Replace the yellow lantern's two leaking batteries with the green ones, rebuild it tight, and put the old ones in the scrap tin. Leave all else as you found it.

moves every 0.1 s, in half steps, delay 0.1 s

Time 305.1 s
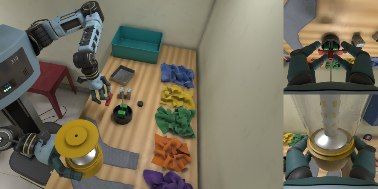C549 R467648308596526489489500401097t519444631i519558631m481557632r481444631e351653276 L470676397530595495517500599049t519532631i519467631m481487628r481512627e447617476

L543372496e490460485
L545394494e493466479
L547426495e498476477
L549458495e503490476
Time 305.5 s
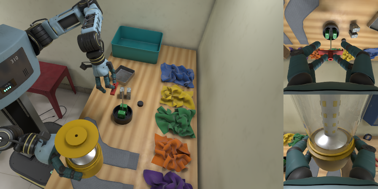C549 R467648308596526489489500401097t519444631i519558631m481557632r481444631e351653276 L478657395529596495517501599049t519532631i519467631m481487628r481512627e445612473

L545486496
L537506496
L523512498
L510512501
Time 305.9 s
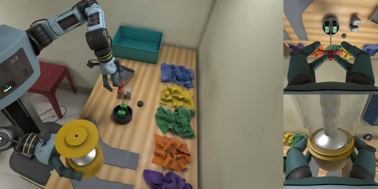C549 R467648308596526489489500401097t519444631i519558631m481557632r481444631e351653276 L485656394529596495517500599049t519532631i519467631m481487628r481512627e446612470

L501508502
hold
hold
hold
